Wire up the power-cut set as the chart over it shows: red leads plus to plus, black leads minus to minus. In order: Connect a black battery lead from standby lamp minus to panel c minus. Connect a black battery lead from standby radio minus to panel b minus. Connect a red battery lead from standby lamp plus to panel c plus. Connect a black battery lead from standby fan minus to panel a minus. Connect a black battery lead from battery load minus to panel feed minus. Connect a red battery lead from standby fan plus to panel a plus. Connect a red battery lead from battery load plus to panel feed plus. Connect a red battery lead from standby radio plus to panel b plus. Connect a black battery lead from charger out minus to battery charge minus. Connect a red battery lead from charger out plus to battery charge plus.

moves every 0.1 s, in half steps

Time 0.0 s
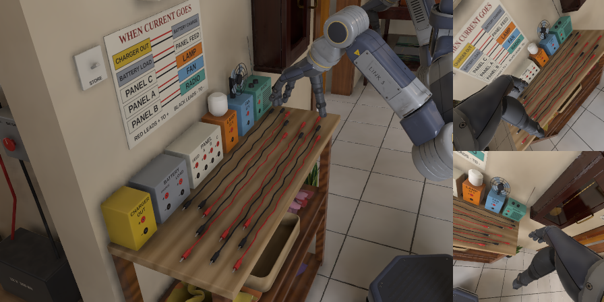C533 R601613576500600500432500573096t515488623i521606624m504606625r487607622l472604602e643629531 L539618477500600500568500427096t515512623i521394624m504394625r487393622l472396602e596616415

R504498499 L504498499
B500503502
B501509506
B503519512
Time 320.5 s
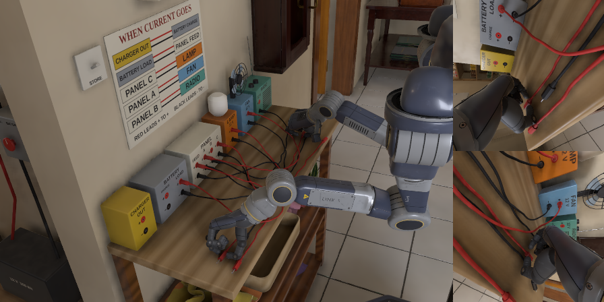C533 R555696576522584550409500540009t517530606i518564608m506544574r490541566l479539560e628678501 L485696434473584453586500450008t517470607i518437608m506457574r490459566l478461560e595670441

Rt504501501 Li500499501
Rt503502501i500499500 Lt501499500i500501501
Rt501505500i500495500 Lt500495500i500505500
hold
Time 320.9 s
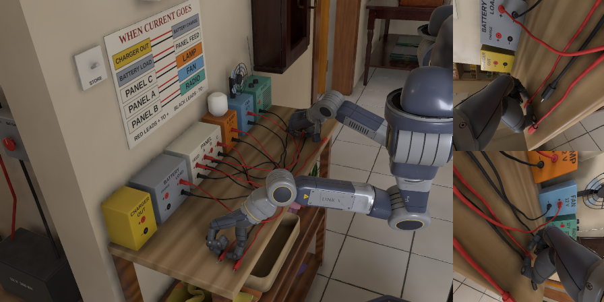C533 R555696576522584549409500540006t516531606i518561608m506544574r490541566l479539560e628678501 L485696434473584453586500450004t517467607i518439608m506457574r490459566l478461560e595670441

Rt501499500i501495500 Li501505500
Ri501495500 Lt500498500i500505500
Ri501495500 Lt500502499i500501499
Ri500495500 Lt502494495i502508495m500500498r500500498l501500498
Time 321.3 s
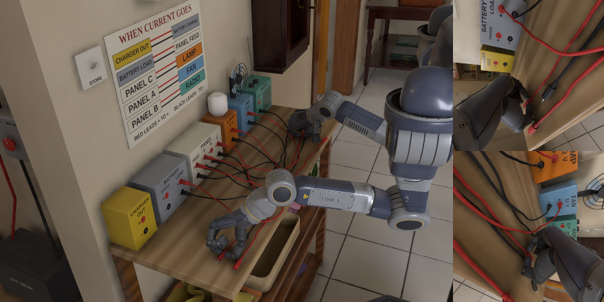C533 R555696576522584550408500540004t516530606i519556608m506544574r490541566l479539560e628678501 L485696434473584453586500450002t517466606i518441607m506457574r490459566l478461560e595670441

Ri500495500 Lt502485491i503514491m500500497r500500497
Ri500499500 L502502499t503482490i504516490m500500497l501500497
Rt503509497i502493495m500500498r500500499l500501499 Lm500500497r500500497
Rt503517493i503486490m500500497r500500497l500500497 Lt503481489i504518489m500500497r500500497l501500497
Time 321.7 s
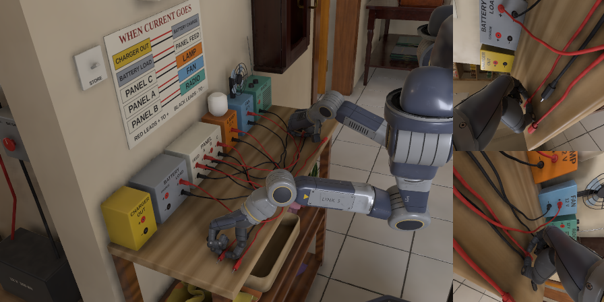C533 R555696576522584550409500540003t516532606i520554608m506544573r490541565l479539559e628678501 L485696434473584453586500450001t518465606i518442607m506457570r490460562l479461557e595670440

R501506497t504521489i504482486m500500497l501500497 Lm500500497
Rt504520489i504480486m500500497r500500497l501500497 Lm500500497r500500497l500500498
R499502498t504521488i504479485m500500497r500500497l501501497 L502500499t502481488m500500497l500500498
R500496500m500500497 L502492499
